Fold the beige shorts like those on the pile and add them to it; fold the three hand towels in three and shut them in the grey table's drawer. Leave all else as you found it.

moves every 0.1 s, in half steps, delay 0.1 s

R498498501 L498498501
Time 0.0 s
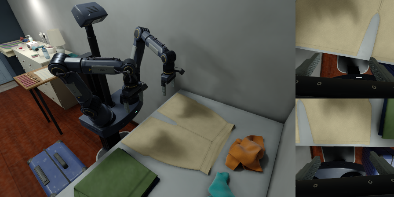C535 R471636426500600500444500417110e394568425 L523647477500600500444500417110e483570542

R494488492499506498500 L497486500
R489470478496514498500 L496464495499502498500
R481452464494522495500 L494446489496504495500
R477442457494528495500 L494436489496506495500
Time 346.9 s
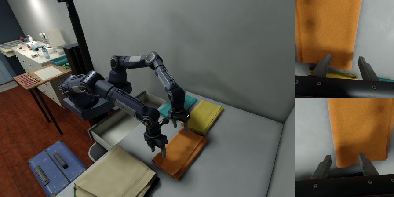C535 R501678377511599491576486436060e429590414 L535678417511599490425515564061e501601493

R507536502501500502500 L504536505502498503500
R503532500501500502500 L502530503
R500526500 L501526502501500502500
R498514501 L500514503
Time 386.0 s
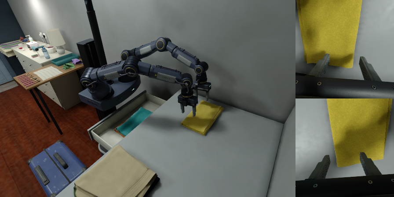C535 R551671443511599491576486436066e470592461 L581671480511599491424514564066e519587533

R494498499
hold
hold
hold
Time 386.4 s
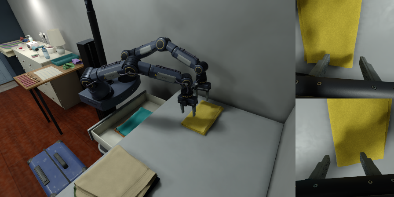C535 R551671443511599491576486436066e470591461 L581671480511599491424514564066e519586533

R499506498 L497508500
R500516497 L499516498
R500526497501500502500 L499524498
R502528499 L499526498501500502500
R502530499501500502500 L500530500
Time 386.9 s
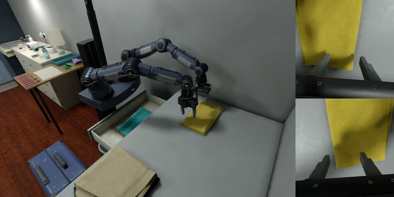C535 R551676442510599492576487436066e471596461 L581675479510599492424513564066e520590532

R500532497 L500532500501500502500
R499532498501500502500 L500532500
R497528500 L497530500501500502500
R497526500501500502500 L497526500
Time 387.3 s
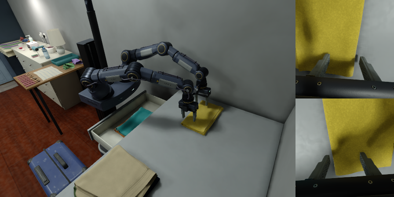C535 R552682442509599493576489436066e473602461 L582682479509599493424512564066e521595531

R497520500 L497520500501500502500
R497512502 L498510501
hold
hold
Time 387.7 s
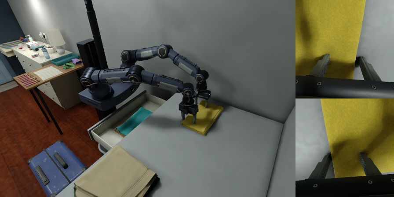C535 R552686442508599493576489436066e473605461 L582686479508599493424510564066e522598530

hold
R497502500500500500493 L498502501500500500492
R499502498 L499502498499500498500
R500502497499500498493 L502500496498500497500
R502502496498500497500 L504500495498500497493
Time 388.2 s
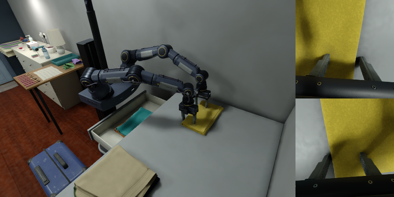C535 R553686442509599492576488436065e473605461 L582686478509599492424512564058e522598530

R502502496498500497493 L505500496498500497493
R504500495496500495500 L505502496496500495493
R504502495496500495493 L504502495496500495493
R505500494495500494500 L504500495496500495493
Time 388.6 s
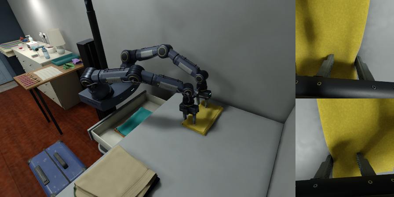C535 R554686441511599490575485436052e473605461 L584686477512599490425515564048e522598531

R504502495495500494493 L504500495495500494493
R504502495494500492500 L505500494494500492493
R504500495493500490493 L505500494493500490493
R504502492491500492500 L506500495493500490493
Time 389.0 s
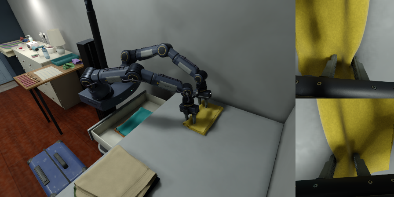C535 R556686439518597486574477437033e473601462 L585686476517597486426522563030e521595532

R504502492491500492493 L505500496492500489493
R505502494492500489500 L504500495492500489493
R502500496494500492493 L502498496494500492493
L502500499498500497493
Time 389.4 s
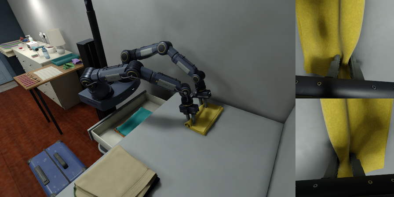C535 R557686438524595480572469439020e472597463 L587686475524595480428532561018e521592533

R499502498499500498493 L500500500499500498493
L498502501500500500494
R496504501500500500494
L498502501501500502496
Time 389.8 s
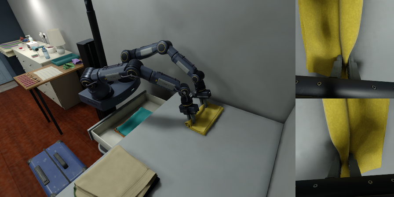C535 R557685438526594479572467439015e472597463 L587685474525594479428533561011e521592533

hold
hold
R496486501501500504495 L500486503
R496468501504500505500 L501468502502500503497
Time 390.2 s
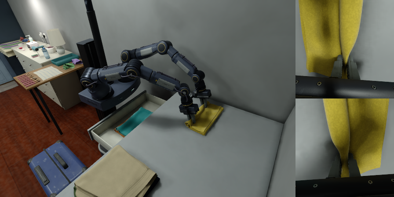C535 R558685438526594479572467439013e472597463 L587685474525595479428533561010e521592533

R496452498504500505492 L500452500504500505497
R498444497504500505500 L500442497505500504497
R499438496504500505496 L504436495505500504500
R501434492504500505500 L505436494505498506500
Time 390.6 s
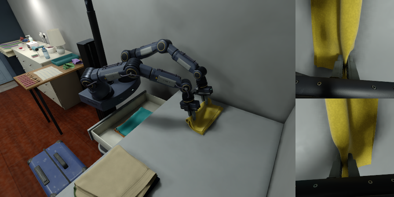C535 R558675438522596482573472438011e471594462 L588675474522596482427529562008e520589533

R501428492505500506496 L502430493505498506500
R492430493505500506500 L495430496505500504500
R479428496504500505500 L482426499505500504500
R469428499504500505500 L468428501504500505500
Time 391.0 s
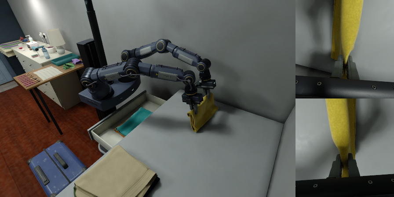C535 R558663436518597485574476437012e471594462 L588663472519597484426524562008e519588532

R458444501 L460444503502500503500
R453464501502500503500 L454462502
R447474500 L450474503e472452503
R443482501 L445480504e471452505
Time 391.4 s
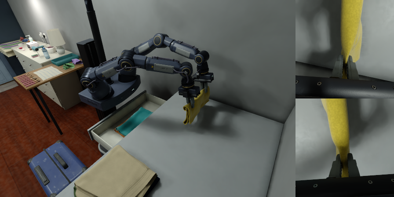C535 R551651436516598486575479437012e465581460 L581651472516598486425522563008e515578533

R440488503 L442488503
R445492504 L448492504501500502500
R466496501 L468496504
R487498500
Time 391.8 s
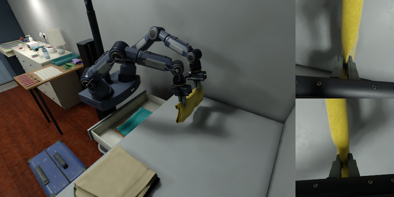C535 R539648436517598487575479437012e455567458 L569648473516598486425521563008e508567536

hold
hold
L498500504
hold
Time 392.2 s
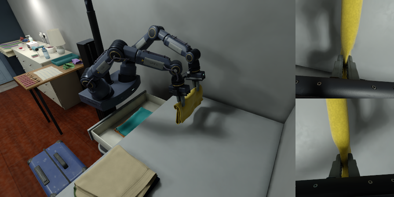C535 R538648436516598487575479437012e455567458 L569648472516598486425521563008e508567536

hold
hold
hold
hold
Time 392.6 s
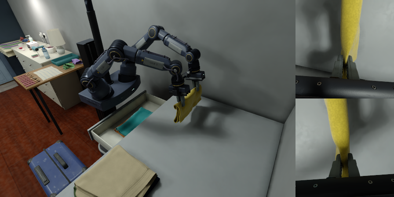C535 R538648436516598487575479437012e455567458 L568648473516598486425521563008e508567536

hold
hold
hold
hold
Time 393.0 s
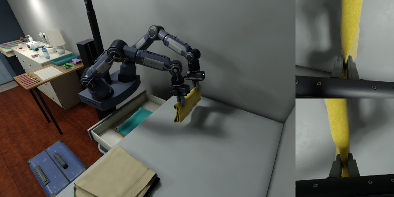C535 R538648436516598487575479437012e455567458 L568648473516598486425521563008e508567536

hold
hold
hold
hold
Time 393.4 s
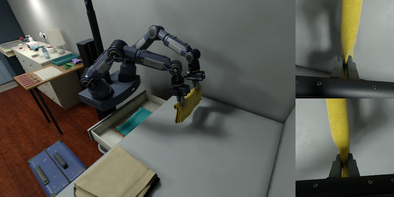C535 R538648436516598487575479437012e455567458 L568648473516598486425521563008e508567536

hold
hold
hold
hold
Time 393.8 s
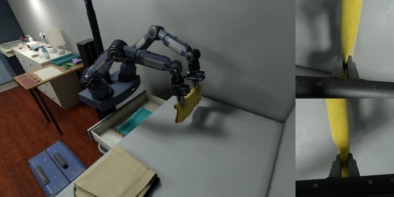C535 R538648436516598487575479437012e455567458 L568648473516598486425521563008e508567536

hold
hold
hold
hold
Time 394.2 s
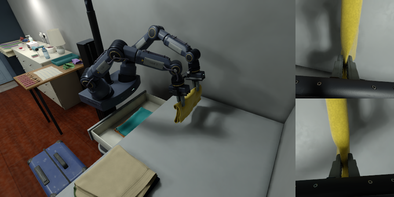C535 R538648436516598487575479437012e455567458 L568648473516598486425521563008e508567536

hold
R481498502 L482498503
R464498502 L465498504
R452496503 L455496504
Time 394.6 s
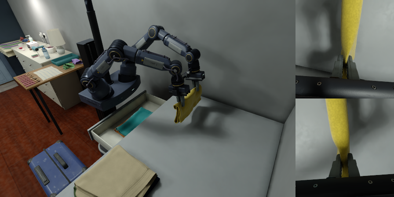C535 R537648436516598487575479437012e454566458 L567648473515598486425521563008e507566536

R450496503 L452498506
R448496504 L451498505
R445498504 L446498505
R440498503 L441498505
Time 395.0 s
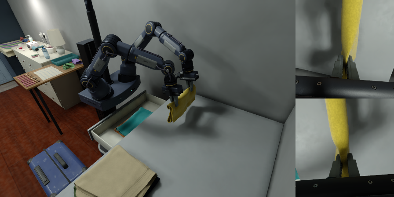C535 R527648437516598487575479437012e446559457 L558648473516598486425521563008e502561538

R438496504 L439498506
R432496504 L435498507
R431498505 L434498505
R431500505 L432498506
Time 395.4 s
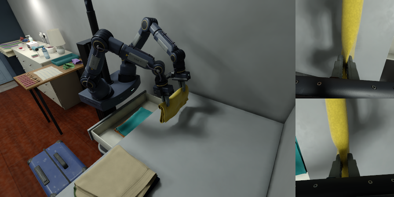C535 R514647438516598487575479437012e437552457 L545647474516598486425521563008e496554541

R428500504 L429500506
R428500504501500502500 L429500506
R425500504 L428500507503500500500
R425500504 L425502507
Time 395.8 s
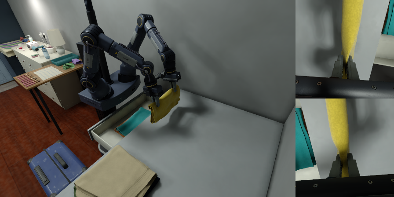C535 R498648439516598487575479437012e423545457 L528648475516598486425521563008e488548543

R424500505501500504500 L425502507501500502500
R425502507 L426502508
R425504507 L426502508501500502500
R426504508501500502500 L428504512
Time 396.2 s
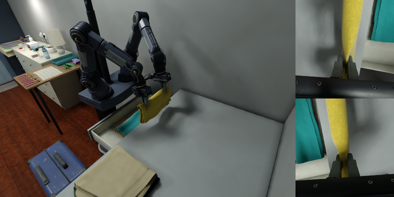C535 R482648440515598487575480437012e411542458 L513648476515598487425520563008e481545544

R426506511 L427508513502500503500
R430508510502500503500 L430510513
R431512512 L432514514504500502500
R440518513 L441520515504500502500
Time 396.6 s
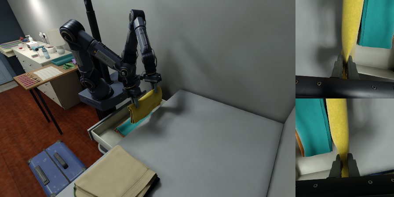C535 R469650442515598488575481437012e403540458 L500650478514598487425519563008e477543545

R450526513501500504500 L449528516
R463538511 L462538513502500503500
R473546508502500503500 L473546511502500503500
R485548506502500503500e544506495 L485550506502500503500
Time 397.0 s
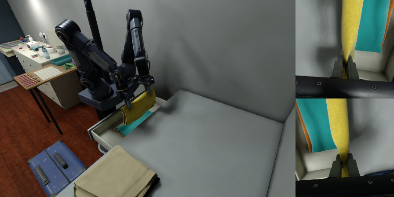C535 R458657444513599489576483437011e401540458 L488657480513599489425517564008e473543540

R492546503 L494548505502500503500
R498544501501500502500 L499544506
R498540501501500502500 L499540506e502518466
R498524501 L500526503501500502500e497512477
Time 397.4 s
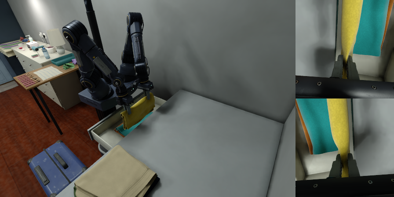C535 R457666445512599491576485437011e408541457 L487665481511599490425515564008e474546535

Le500506490
hold
hold
hold
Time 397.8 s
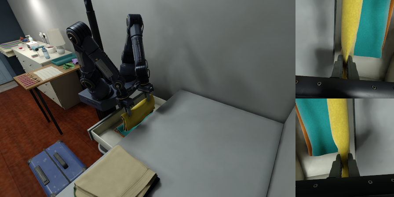C535 R456669445512599491576485437011e412542456 L487669481511599490425514564008e474547532

hold
hold
hold
hold
R502510499501500502500 L501508502
